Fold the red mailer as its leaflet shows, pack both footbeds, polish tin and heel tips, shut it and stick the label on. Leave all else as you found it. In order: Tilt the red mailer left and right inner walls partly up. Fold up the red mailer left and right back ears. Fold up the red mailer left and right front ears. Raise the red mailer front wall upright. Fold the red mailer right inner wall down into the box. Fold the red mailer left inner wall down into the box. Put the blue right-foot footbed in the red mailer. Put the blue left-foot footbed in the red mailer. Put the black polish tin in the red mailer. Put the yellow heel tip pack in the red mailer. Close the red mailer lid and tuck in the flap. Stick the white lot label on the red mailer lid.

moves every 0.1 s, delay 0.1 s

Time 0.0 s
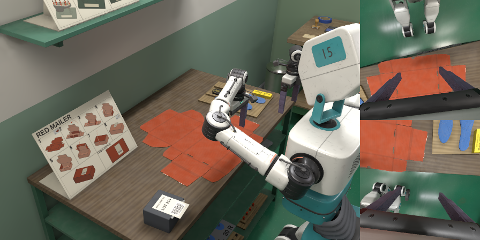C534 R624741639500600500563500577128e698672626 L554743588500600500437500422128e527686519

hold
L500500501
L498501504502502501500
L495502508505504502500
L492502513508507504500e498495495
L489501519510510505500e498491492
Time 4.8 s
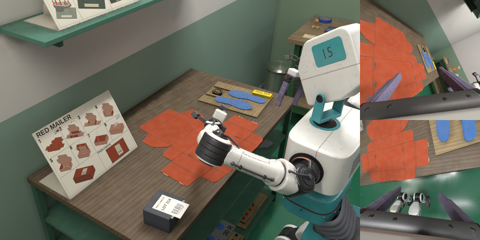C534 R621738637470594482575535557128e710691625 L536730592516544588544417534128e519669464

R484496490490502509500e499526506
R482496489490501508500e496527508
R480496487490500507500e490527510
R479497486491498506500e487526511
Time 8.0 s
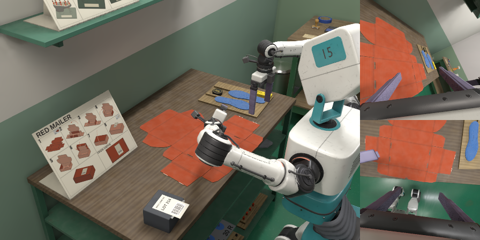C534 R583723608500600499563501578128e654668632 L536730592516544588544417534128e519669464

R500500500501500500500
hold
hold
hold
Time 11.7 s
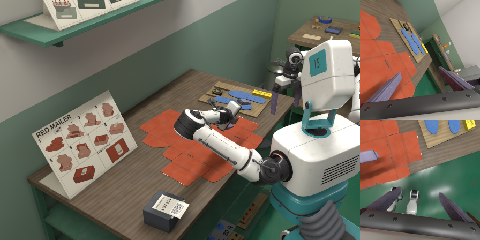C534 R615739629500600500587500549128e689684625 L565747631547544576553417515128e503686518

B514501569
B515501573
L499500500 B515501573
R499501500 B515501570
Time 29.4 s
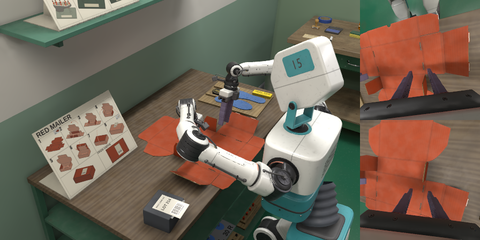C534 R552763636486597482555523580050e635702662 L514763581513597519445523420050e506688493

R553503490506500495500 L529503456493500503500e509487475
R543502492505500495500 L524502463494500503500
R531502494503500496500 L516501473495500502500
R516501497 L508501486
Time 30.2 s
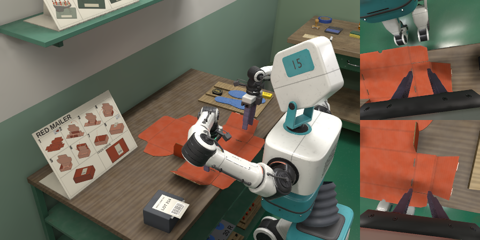C534 R577764631494599491557511582050e652704662 L528764559506599509444511418050e510682480

R507503498 L505503494
R515506496501500499500e512501499 L509506488499500501500
R523512494502500499500 L514512481
R527519493502500499500 L517518477498500501500
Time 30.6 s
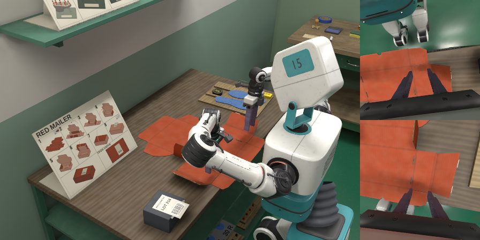C534 R580766630494600492557510582050e654704662 L530766556506600508444510418050e510682479

R521527494502500498500 L513526483498500501500
R511530496 L508530491498500501500e497503508
R504525498 L503526496e497502510
R502516499 L502516499
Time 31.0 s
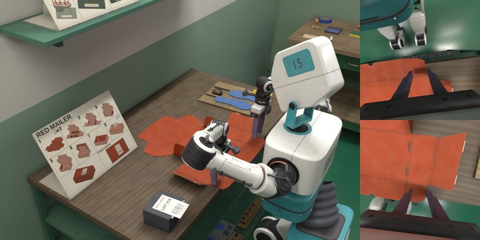C534 R589776627496600494557507582050e660710662 L535776549504600506444507418050e510683478

R499507498 L502507502
R497502495 L503502505
R495502493 L504502507
R495501493 L505501508
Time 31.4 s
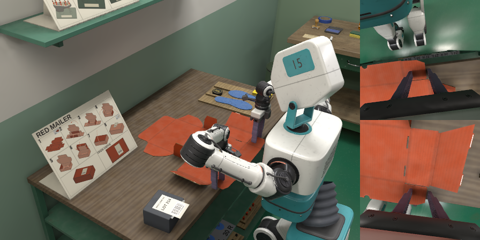C534 R589780626497600495557506582051e659710662 L536780549503600504444505418051e509683481

R496496495 L504496507
R496490495 L504490506
R496484494498499502500 L504485507503500499500
R495482493497499503500 L505482508504500498500
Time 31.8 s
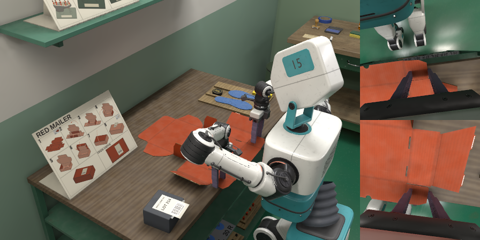C534 R588779626498600496557505582053e657709662 L537779550503600503444504418052e510683483

R493481490495500503500 L506479511505500497500
R491479488495500504500 L508478514506500496500
R489479484494500504506e498491498 L510479517506500496507
R487481481494500504500e496489498 L512481520507500496500
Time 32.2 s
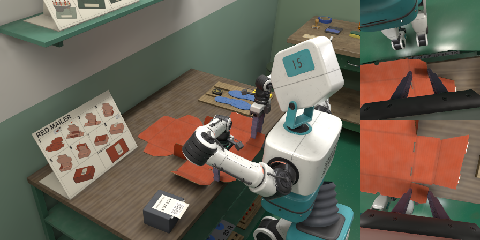C534 R587770623496600493557508582053e656706662 L538770552504600506444507418053e511681480

R485485478493500505500 L515484524507501496500e502496504
R483489476493500505500 L516488526507501495500e502496508
R483495475494499504500 L517494527507501495500
R485499478494499503500 L514500523506500496500
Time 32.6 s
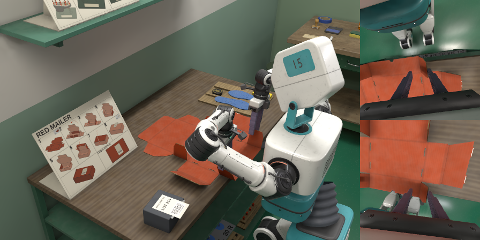C534 R582761616491599488556515581050e653701661 L543761560508599512444514418051e513678483

R496501496494500504510 L502502504505500496510
R510502516493500504500 L489502485506500496500
R517505526494500504500 L481506475507501496490
R518510528494500504500 L480510472506501496500
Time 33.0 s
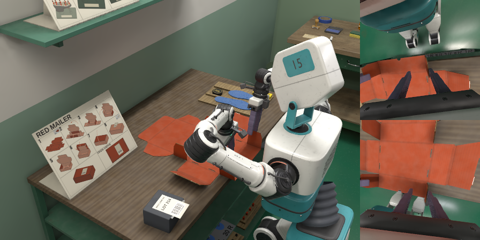C534 R581760614487597481555523580049e656704661 L545760562513597519445523419060e511681479

R517517525495500504500 L483517474505500496500e498527457
R513524520497500503490 L488524481504500497500
R507524510 L494524491
R501520501500500500500 L499520499
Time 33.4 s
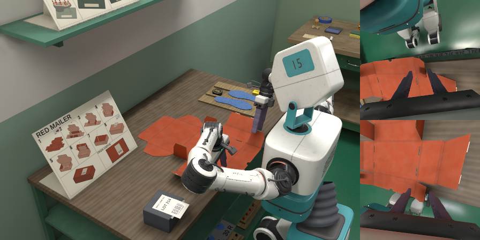C534 R588767625481595473554532578060e672717659 L537767551519595527446533422050e509693460

R496510494 L504509507
R492499489 L508499511
R490489485 L510489514
R489483483e483483504 L511483516
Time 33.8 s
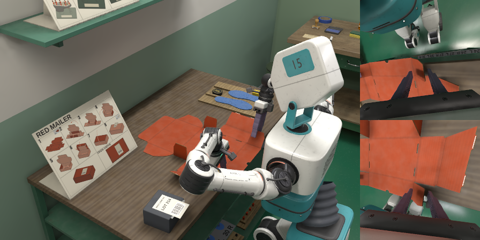C534 R586772623482595473554532578050e671717660 L539772553519595527446533422050e508693464

R487482481e480481504 L512482520
R485485478e476480503 L515485523
R484491477e475483503 L516491524
R484497477e475484502 L515497523
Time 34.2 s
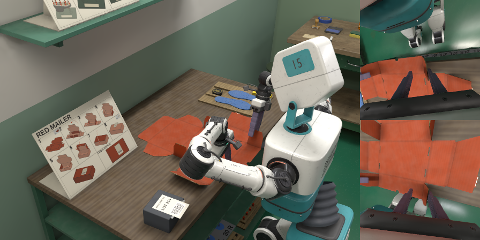C534 R581765614482595474554532578050e662709661 L544765561518595526446532422050e508687474

R485503477e475487501 L515503522
R485509478e475490501 L515509522
R487515480e476492500 L514515520
R488519483 L511519517
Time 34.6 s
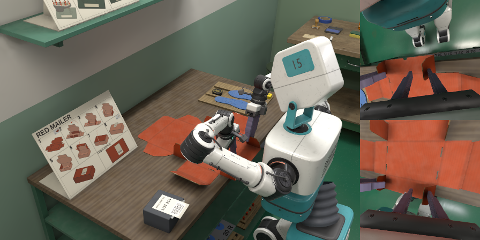C534 R574766605482595474554532578050e650703662 L551766571518595526446532422050e509683487

R492520487 L508520512
R495519492 L505519508
R497516496 L503516504e501501511
R498511498 L502512502
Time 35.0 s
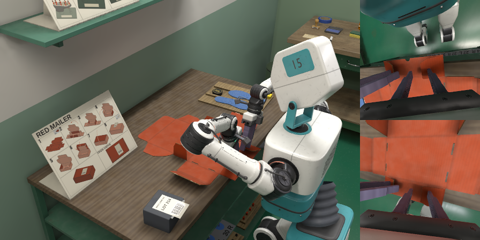C534 R570774599482595474554532578050e642702662 L555774577519595526446532422050e509683497

R499506499 L501507501
R500504500 L500504500
R501493503 L498493497
R504480507 L495481493
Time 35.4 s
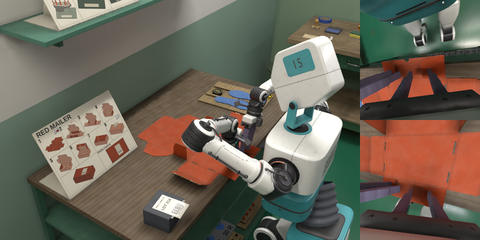C534 R570776599482595474554531578049e641703662 L555776577518595526446532422050e510683499

R510472515 L490473485
R515473522 L485472478
R514475530 L478474476
R511476533 L474476478e501505462
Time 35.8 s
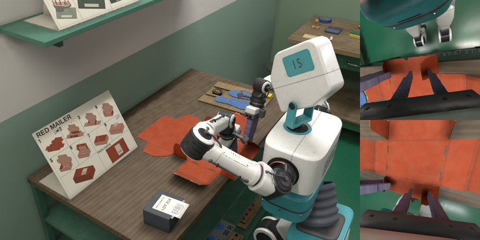C534 R574766605481595473554533578050e650704662 L551766571518595527446533422050e509683486

R502478526e511498497 L477478489
R494481515 L484481500
R494489507 L491490503
L497497501
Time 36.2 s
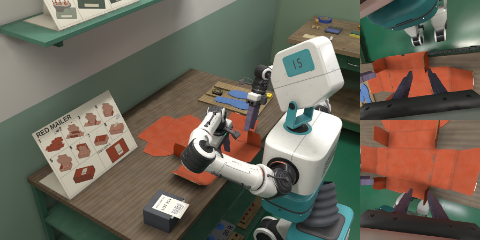C534 R575756615481594473554533578050e657704661 L541756566519594527446533422050e509684476

hold
R499500500
R499500500500501500505 L499501501500499500505
R499500498500506499500 L495500506498493500500
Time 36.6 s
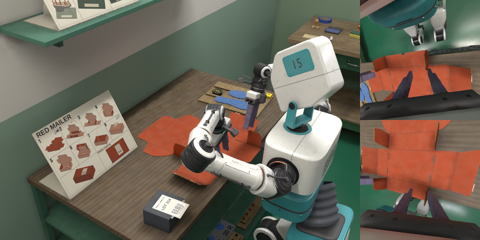C534 R575756616481595473554532578050e656704661 L541755566519595527446533422050e509684476

R498500494501512498514 L491500512496486500516
R497500491502520497500 L486500518494479500500
R497499488503526497520 L481499523493473500511e510482529
R497499488503529497500 L479499525492470500500e513481534
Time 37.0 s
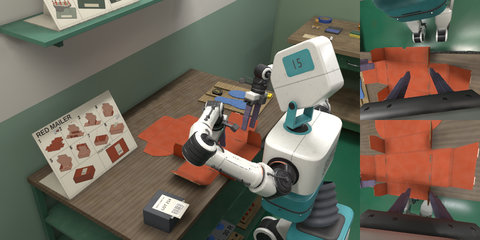C534 R574756614480596478568530568064e654702661 L537756571514596525463528412066e511681482

R497499488502529496509 L478499525492469500510e513485536
R496499488502529496500e481473490 L478499526492469500500e513489537
R496499487503529496509e479470487 L479499525492470500511e514492539
R497499487503529496500e477470484 L479499525492470500500e514496540
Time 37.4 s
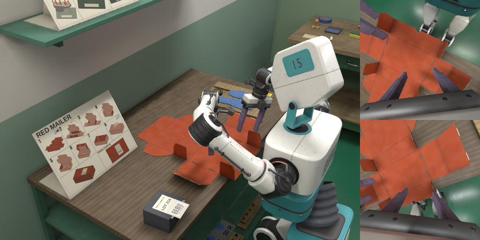C534 R572755608479597492591523534081e647692658 L528755582505599516507516401087e516674498

R497499487502530497509e476472482 L478499526493469500512e510503540
R496502486502530498500e476473481 L478501528493469500500e505514541
R495506485501529498506e475475479 L479506529494470500509e503521543
R495515483499529500500e475480479 L480515534496473500500e503529543
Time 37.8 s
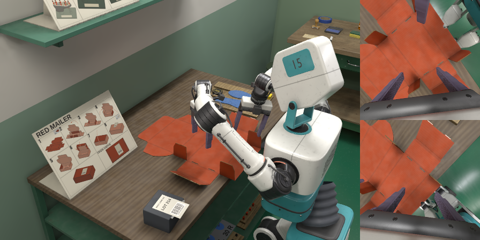C534 R571755603483598505598517492099e636679650 L518755594501600505551504414110e521676516

R495525482499528503504e474484480 L482524536498475500506e503534542
R496536483499524504500e471489483 L486534532499480500500
R497541486498519504500e470494483 L490540525500486501500
R498540491498511503500e473500488 L493541515501493501500
